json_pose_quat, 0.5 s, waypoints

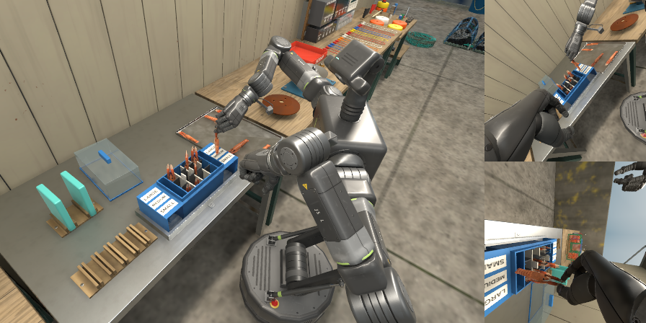R 424 -64 1119, 75 -2 -66, 2 100 -1, 1, tips 16 35 125, 16 59 125, 6 44 67, -10 42 59, -22 40 54. L 260 301 1237, 0 0 -100, -65 76 0, 9, tips 15 -30 124, 16 -65 126, 6 -43 74, -10 -40 66, -21 -40 59. Base. Camera 300 783 1753, 2 -73 -68, -99 -9 7
{"right": {"position": [0.424, -0.064, 1.119], "rotation": [0.410, 0.005, 0.912, -0.007], "gripper": 0.001, "thumb": [0.016, 0.035, 0.125], "index": [0.016, 0.059, 0.125], "middle": [0.006, 0.044, 0.067], "ring": [-0.010, 0.042, 0.059], "little": [-0.022, 0.040, 0.054]}, "left": {"position": [0.260, 0.301, 1.237], "rotation": [0.001, 0.344, -0.939, 0.000], "gripper": 0.009, "thumb": [0.015, -0.030, 0.124], "index": [0.016, -0.065, 0.126], "middle": [0.006, -0.043, 0.074], "ring": [-0.010, -0.040, 0.066], "little": [-0.021, -0.040, 0.059]}, "base": [0.000, 0.000, 0.000]}

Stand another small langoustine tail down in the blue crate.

{"right": {"position": [0.452, 0.038, 1.147], "rotation": [0.432, 0.126, 0.891, -0.058], "gripper": 0.000, "thumb": [0.016, 0.041, 0.123], "index": [0.016, 0.053, 0.124], "ring": [-0.011, 0.042, 0.059], "little": [-0.021, 0.040, 0.054]}, "left": {"position": [0.261, 0.303, 1.236], "gripper": 0.010, "ring": [-0.010, -0.041, 0.066], "little": [-0.021, -0.039, 0.058]}}
